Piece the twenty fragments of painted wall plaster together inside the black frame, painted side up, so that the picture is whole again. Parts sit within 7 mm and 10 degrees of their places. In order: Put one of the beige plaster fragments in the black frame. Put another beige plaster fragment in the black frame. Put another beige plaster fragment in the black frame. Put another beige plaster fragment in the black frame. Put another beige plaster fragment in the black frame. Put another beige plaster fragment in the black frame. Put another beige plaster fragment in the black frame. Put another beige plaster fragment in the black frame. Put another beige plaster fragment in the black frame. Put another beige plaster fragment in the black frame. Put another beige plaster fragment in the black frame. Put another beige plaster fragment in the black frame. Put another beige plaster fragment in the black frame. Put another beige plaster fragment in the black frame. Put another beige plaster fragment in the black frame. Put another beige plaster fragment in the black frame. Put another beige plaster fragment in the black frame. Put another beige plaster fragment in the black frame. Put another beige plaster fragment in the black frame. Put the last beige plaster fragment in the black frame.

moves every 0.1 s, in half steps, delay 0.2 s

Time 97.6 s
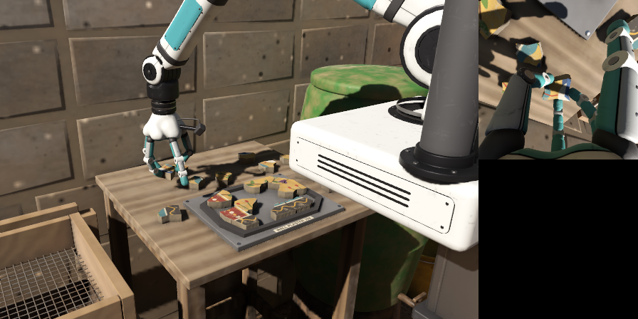C522 R455605497500600501400500494037t500474646i602466638m515521647r484521646l398467638e513470454

R597498467500590500500
R597498467500588500500
R597498467498588499500
R597498467498588499500
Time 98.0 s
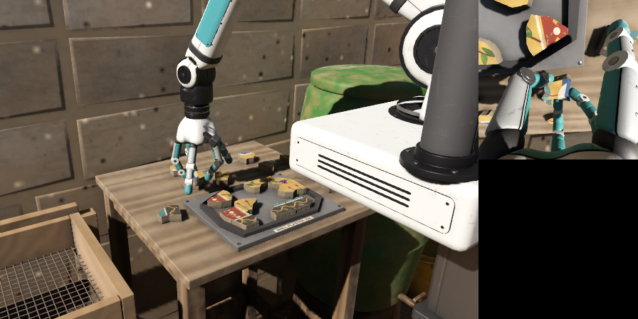C522 R475605489500600501418499557037t500474646i602466638m515521647r484521646l398467638e521459452

R597496467500588500500
R598496465500588500500
R596498464498590499500
R593500467498586499500
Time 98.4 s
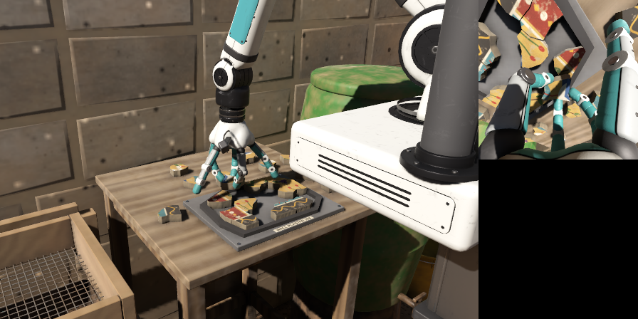C522 R496605481499600500471499596037t500474646i602466638m515521647r484521646l398467638e530451450

R578502473501572498500
R559504479501554498500
R531504489500528500500
R512502496
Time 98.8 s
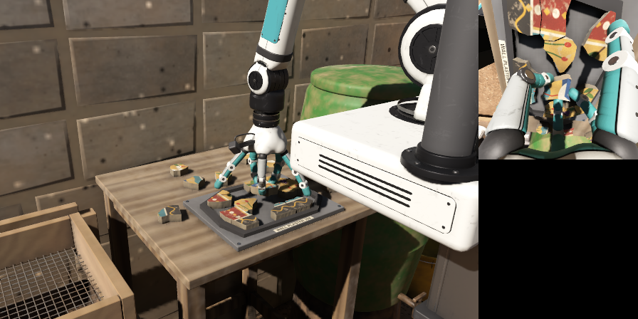C522 R512606475500600500525500597037t500474646i602466638m515521647r484521646l398467638e536447450

hold
hold
R503502499
R503508499
R501510498
